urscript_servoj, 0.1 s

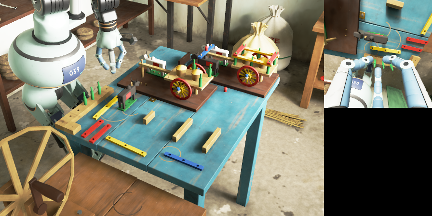R joints 19 8 122 6 40 84, 349 -124 162, 1 1 -100, -31 -95 -2, 26, tips 0 -21 146, 18 11 147, -19 11 147. Torso joints 224. Base. Camera 1123 -1082 849, -41 70 -58, 86 51 -1
servoj([0.3402, 0.1448, 2.1304, 0.1133, 0.6980, 1.4644])
rq_move(208)
set_thumb([0.000, -0.021, 0.146])
set_index([0.018, 0.011, 0.147])
set_middle([-0.019, 0.011, 0.147])
set_torso([0.224])
set_base([0.000, 0.000, 0.0000])

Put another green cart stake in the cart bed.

servoj([0.4618, 0.1420, 2.2002, 0.1325, 0.6401, 1.5514])
rq_move(207)
set_thumb([0.000, -0.021, 0.147])
set_index([0.019, 0.011, 0.147])
